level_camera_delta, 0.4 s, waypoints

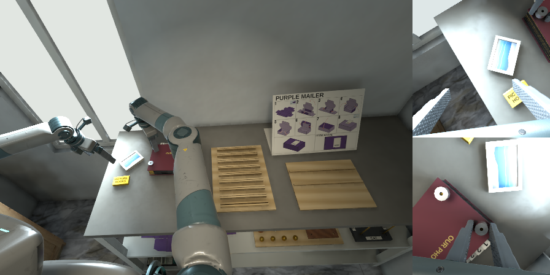R -318 844 719, 0 100 0, -53 0 85, 33. L -547 795 630, 10 97 23, 93 0 -38, 128. Base. Camera 907, -5 74 67, 100 6 0

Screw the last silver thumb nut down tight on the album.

R499499500500374500500 L500500500500500500501 B500500500
